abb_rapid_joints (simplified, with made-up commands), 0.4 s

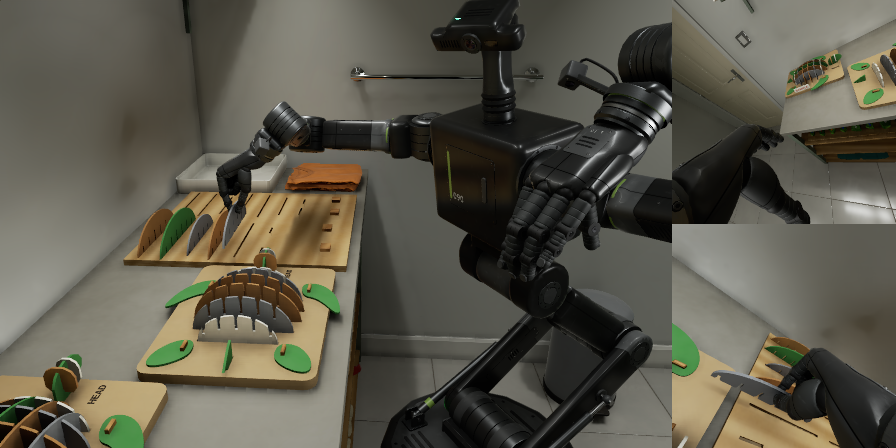R joints 92 51 -68 114 49 -108 84, 535 -275 936, 7 -5 -100, 82 -57 8, 0, tips 15 39 125, 16 54 126, 6 43 69, -10 41 61, -21 40 56. L joints 25 95 31 103 97 -98 16, 378 472 1108, 0 0 -100, -100 0 0, 96, tips 15 12 123, 21 -106 124, 4 -106 125, -13 -107 122, -28 -104 102. Torso joints 182. Base. Camera 818 863 1362, -39 -84 -38, -90 43 -1
T_ROB_R: MoveAbsJ [92.1,51.2,-67.5,114.4,48.8,-107.7,84.1], v10, fine, tool0;
T_ROB_R: g_MoveTo 0.0;
T_ROB_R: Set_thumb [15.1,38.7,124.9];
T_ROB_R: Set_index [16.4,53.7,125.7];
T_ROB_R: Set_middle [6.5,43.3,69.0];
T_ROB_R: Set_ring [-10.2,40.9,61.3];
T_ROB_R: Set_little [-21.2,40.1,55.6];
T_ROB_L: MoveAbsJ [24.8,95.1,30.5,103.2,96.7,-97.6,15.8], v10, fine, tool0;
T_ROB_L: g_MoveTo 96.0;
T_ROB_L: Set_thumb [15.0,12.0,123.1];
T_ROB_L: Set_index [21.1,-105.6,124.2];
T_ROB_L: Set_middle [4.0,-106.2,125.3];
T_ROB_L: Set_ring [-12.6,-106.9,121.5];
T_ROB_L: Set_little [-28.2,-104.4,102.2];
Set_torso [181.6];
Set_base [0.0,0.0,0.0];

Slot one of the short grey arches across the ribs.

T_ROB_R: MoveAbsJ [103.8,34.3,-80.8,101.4,53.0,-106.2,92.8], v300, fine, tool0;
T_ROB_R: Set_thumb [15.9,44.4,123.4];
T_ROB_R: Set_index [17.2,48.2,123.9];
T_ROB_R: Set_middle [5.9,43.3,69.6];
T_ROB_R: Set_ring [-10.4,41.2,60.9];
T_ROB_R: Set_little [-20.7,40.1,55.7];
T_ROB_L: MoveAbsJ [25.0,95.3,30.7,103.0,96.9,-97.7,15.8], v10, fine, tool0;
Set_torso [180.4];
Set_base [0.1,0.1,0.0];
